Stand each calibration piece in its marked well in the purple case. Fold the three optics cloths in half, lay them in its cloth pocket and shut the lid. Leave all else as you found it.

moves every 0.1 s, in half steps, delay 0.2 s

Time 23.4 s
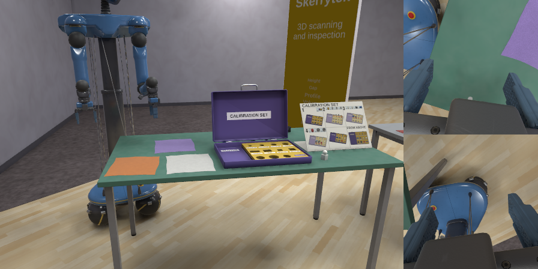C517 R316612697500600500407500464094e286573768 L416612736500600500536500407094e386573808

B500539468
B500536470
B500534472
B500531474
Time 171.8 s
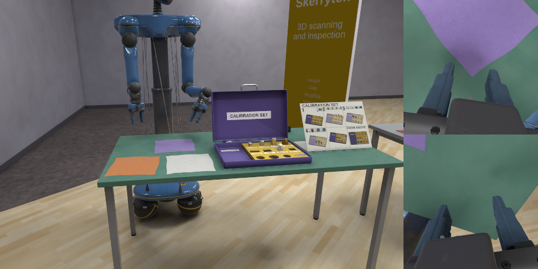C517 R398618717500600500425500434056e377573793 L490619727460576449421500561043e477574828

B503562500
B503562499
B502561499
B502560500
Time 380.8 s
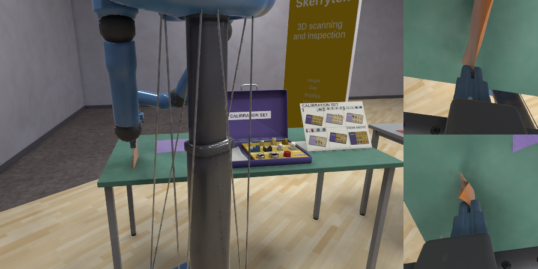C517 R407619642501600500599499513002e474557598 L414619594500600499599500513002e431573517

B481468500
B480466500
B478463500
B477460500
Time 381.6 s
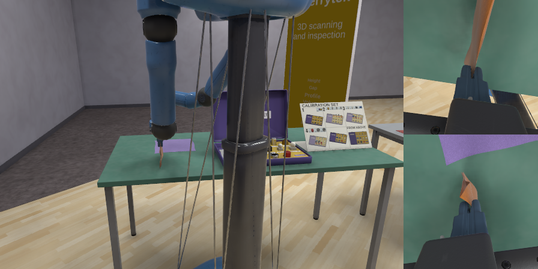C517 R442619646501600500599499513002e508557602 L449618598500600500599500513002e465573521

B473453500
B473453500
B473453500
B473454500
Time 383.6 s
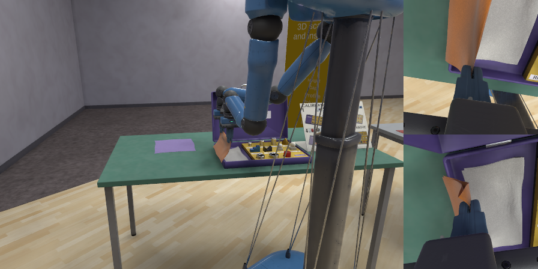C517 R528618658500600500599500513002e594557614 L535618610499600500599501513002e551573533

hold
hold
hold
hold
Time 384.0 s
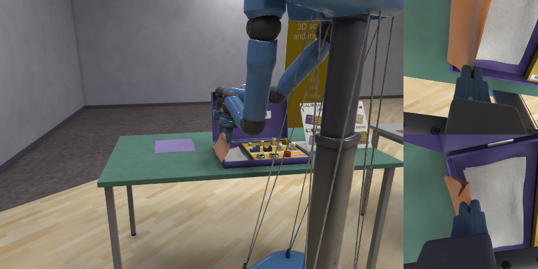C517 R527619657501600500599499513002e594557613 L534619609500600500599500513002e551573532

hold
hold
hold
hold
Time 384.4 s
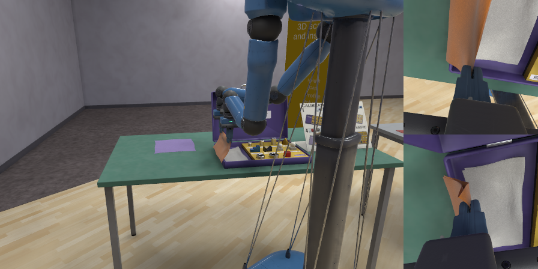C517 R528619658501600500599499513002e594557614 L534618610500600500599500513002e551573532

R507504500500500503500 L507506500500500503500
R514512502 L514512502
R518518504499500506500 L518518504499500506500
R521520505499500508500 L520520503500500507500
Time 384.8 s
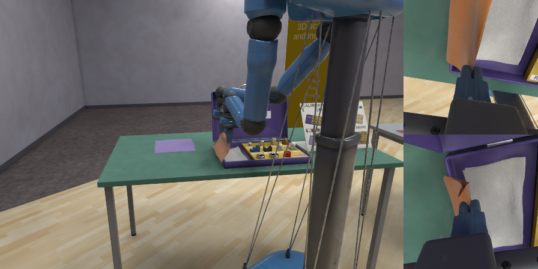C517 R528619657500600500599500513002e595557613 L535619610499600500599501513002e551573532

R522522504499500508500 L522522504500500507500
R522522504500500507500 L524522503499498508500
R522522504500500507500 L522522504500498507500
R522522504499500508500 L522522504499500506500
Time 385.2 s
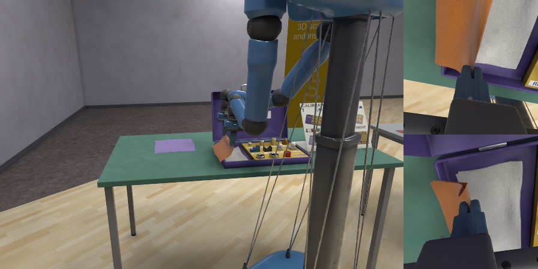C517 R532624658495600499599505513002e600561612 L539624610494600499599506513002e552573532

R521522505500500510500 L522524504497500507500
R521524502500500510500 L521524505499500508500
R521524502500500510500 L521522502500500510500
R521524502499500508500 L521522502500500510500
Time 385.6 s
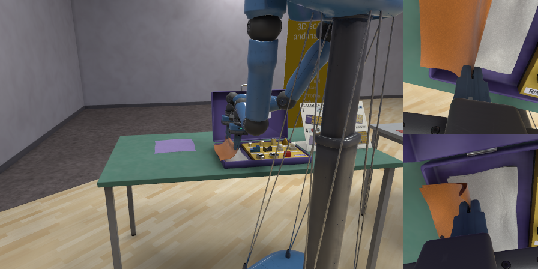C517 R537629659489599498598512513002e606564610 L544629611488599498598512513002e553573533

R521524502499500508500 L521524502499500508500
R521522505498500511500 L521522502499500508500
R522522504498500511500 L522520504500500510500
R522520504498500511500 L522520504500500510500
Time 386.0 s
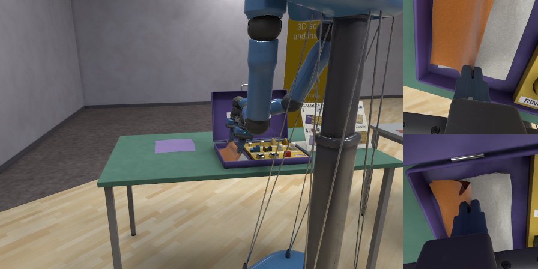C517 R542634660482598498597519513002e612567608 L549634612481598497597519513002e555573534

R523520501500500510500 L522520504498500511500
R522520504500500510500 L521520502497500510500
R521520502499500508500 L521520502499500506500
R520520503 L521518502501500504500
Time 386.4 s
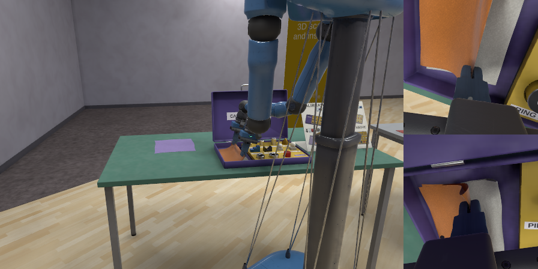C517 R547639661473596497595527513002e617569606 L553639613473596496595527513002e557572536

R516516501 L516514501
R513510501 L511510502
R506506501501500502500 L506506501
hold
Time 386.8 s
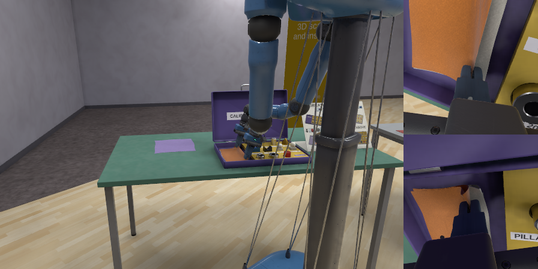C517 R551643661470595496594530513002e620570605 L558643613469595496594531513002e559572539

R500498500500500500500
hold
hold
R500500500500500500520 L500500500500500500520
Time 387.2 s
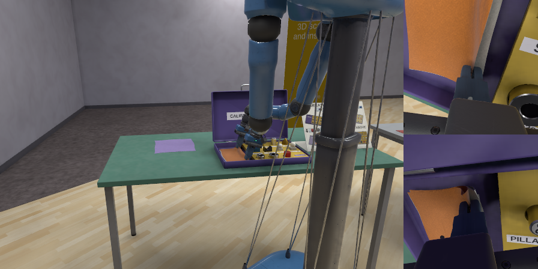C517 R552644661469595496594531513002e621570605 L558644613469595496594531513002e559572539

hold
hold
hold
hold
hold
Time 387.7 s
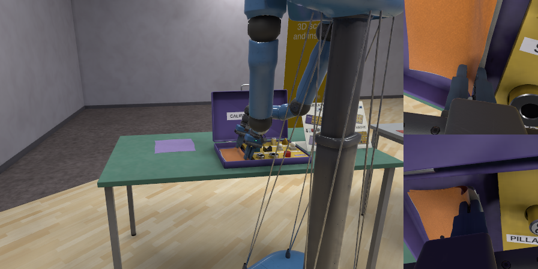C517 R552644661469595496594531513006e621570605 L558644613470595496594531513019e559572539

hold
hold
R507480500 L507478500
R513460501 L513458501
R513452501499502496500 L510452500499502496500
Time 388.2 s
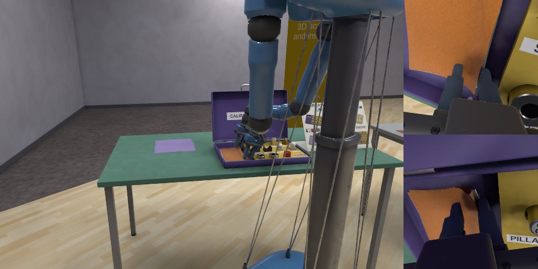C517 R552644661469595496594531513022e621570605 L559644613469595496594531513022e559572539

R510452500499504488500 L503452500500504490500
R498460501502506482500 L490460500502506482500
R490470500503508476503 L478470496501508477503
R488474497503508473500 L473476497501508474500
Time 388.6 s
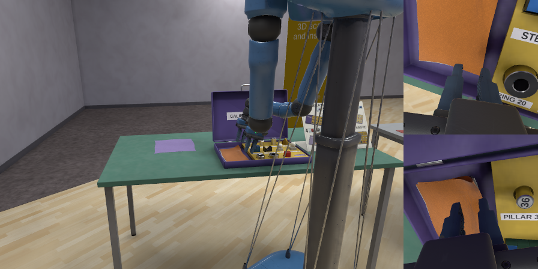C517 R555633662475597497596525511022e622571603 L560633614475597497596525511022e558572538

R488474497501508474504 L473476497501510474504
R490476497501510477500 L473476497502512479500
R495478496500514483503 L472478498501514484503
R499480496500520490500 L464480498500520490500
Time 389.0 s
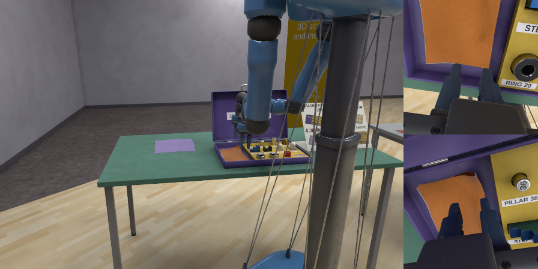C517 R552627661494600500600506504026e615568606 L554627613494600499600506504026e555573534

R501482494500526497503 L460482499500524497503
R503484493500526500500 L457484499498526501500
R503486493500526500500 L457484499498528501500
R501486494500528500500 L457486501500528500500
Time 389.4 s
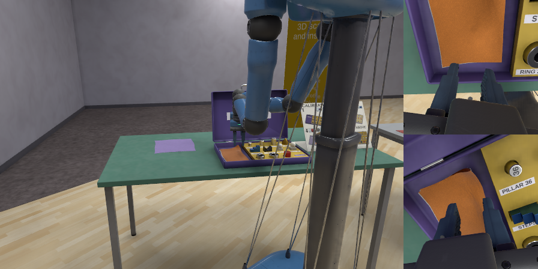C517 R552623660500600500599500488032e612567607 L546623613500600500599500488032e553573533

R501488492500528500505 L458488503500526500505
R500492490500526500500 L458492503500526500500
R501494487500526500503 L457494506501528502503
R501494487498528501500 L457494506500526503500
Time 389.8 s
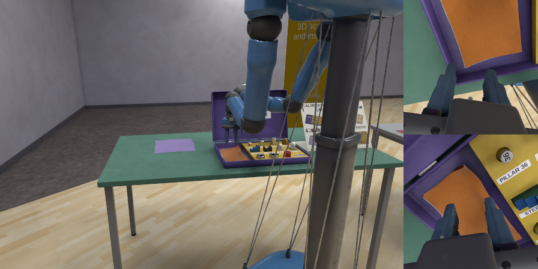C517 R552620658500600500594500467037e613568606 L536620613500600500594500467037e551573535

R501494487498528501503 L460494506498526501503
R500496486499526498500 L461494508500528500500
R498496484500526500503 L460496509500526500503
R497496482500526500500 L461496511500526500500
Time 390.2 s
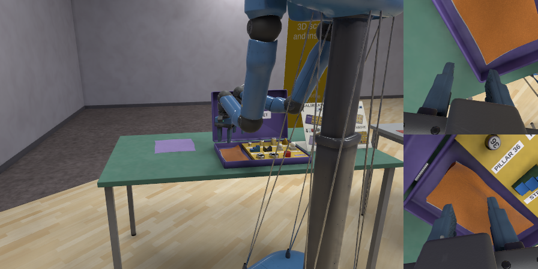C517 R552619656500600500585500448043e613568605 L527619615500600500585500448043e548572538

R496496481500526500503 L464496511500526500503
R496498483500526500500 L465498510501526502500
R497498485500524500500 L468498510501524502500
R498498487500518500500 L474498509500518500500
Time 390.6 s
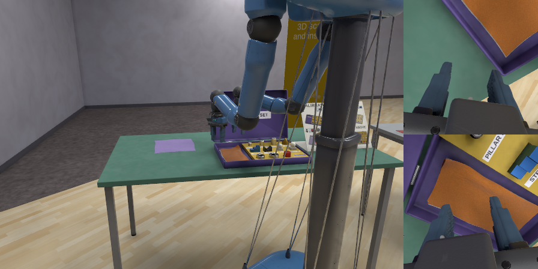C517 R551618652500600500573500432049e614569603 L519618617500600500573500431049e545571542

R500498490500512500500 L482496506500512500500
R499500496500506500500 L491498501
R499500498500502500500 L497500500500502500500
hold
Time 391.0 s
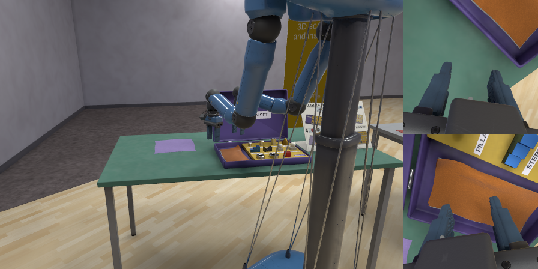C517 R551618649500600500564500423049e615569602 L513618619500600500564500423049e543570545

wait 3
B501502499
B502507496
B505514492
L496500498500500500500 B508522488
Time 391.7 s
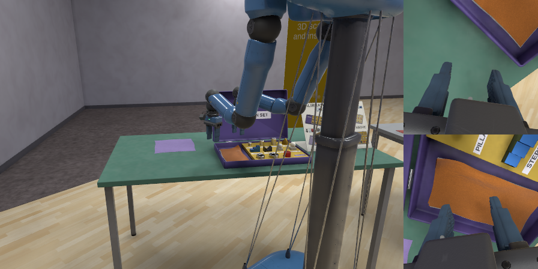C517 R551618649500600500563500423049e614569602 L513618619500600500563500422049e542570545

B511529483
B513535479
B515542476
B517547473
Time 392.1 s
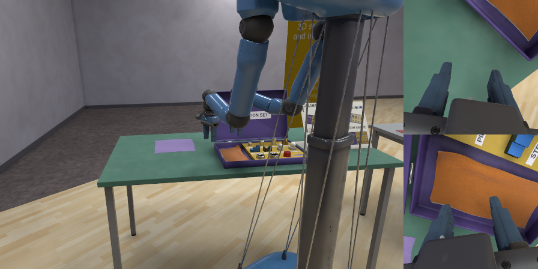C517 R546618648500600500560500420049e608569599 L508618619500600500560500420049e534570545

L500500500 B520552469
B521555467
B523559465
B524562463
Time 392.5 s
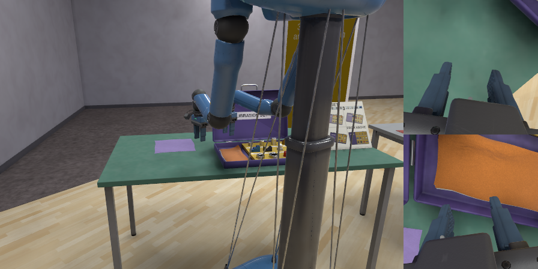C517 R535618647500600500554500416049e592569592 L494618621500600500553500415049e514570545

B525564462
B525564462
B525565462
B524564462
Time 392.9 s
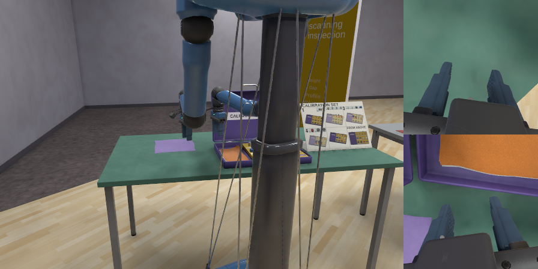C517 R519618647500600500544500410049e570569586 L476618626500600500543500410049e487570548

B524562463
B523559465
B522557467
B520553469
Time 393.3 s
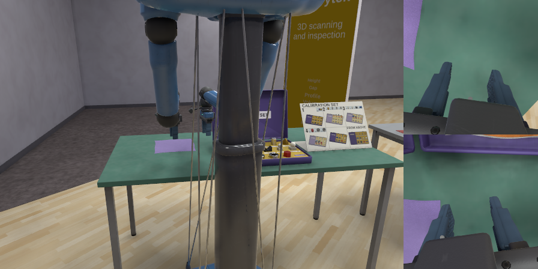C517 R503618648500600500533500406049e547569582 L458618633500600500533500405049e460570554

B518548471
B516542475
B514537479
B511530482
